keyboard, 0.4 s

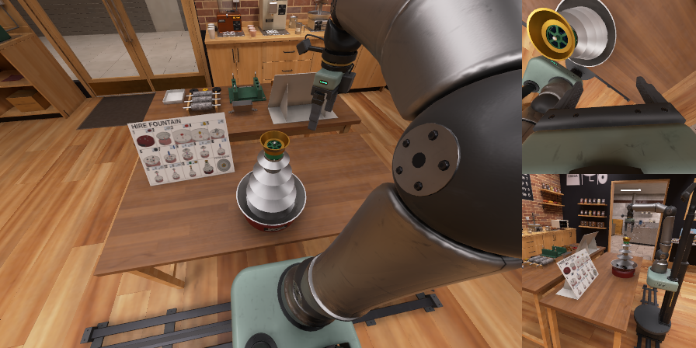R 166 267 428, 1 100 0, 58 0 81, 100. Base. Camera 710, 0 77 64, 100 0 0

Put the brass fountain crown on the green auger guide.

esc
